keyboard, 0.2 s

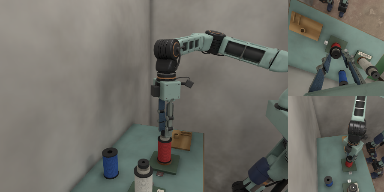R 77 288 585, 1 100 0, 34 0 -94, 42. Camera 437, 0 27 96, 100 0 0

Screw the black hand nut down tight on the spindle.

> q1
